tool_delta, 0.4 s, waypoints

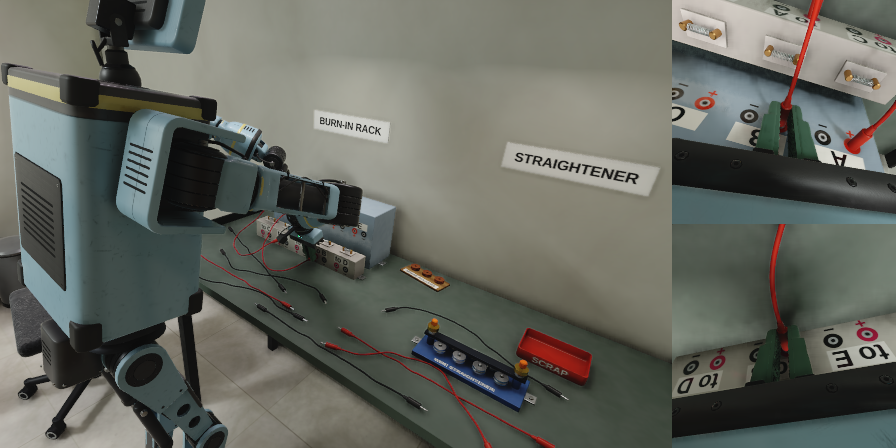R -46 607 1099, 19 95 24, -78 1 62, 10. L -132 510 1283, 28 94 18, -78 12 61, 10. Base. Camera 641, 3 40 92, 100 -7 0

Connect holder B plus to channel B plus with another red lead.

R476500508500496500490 L477499509500496500490 B499500500
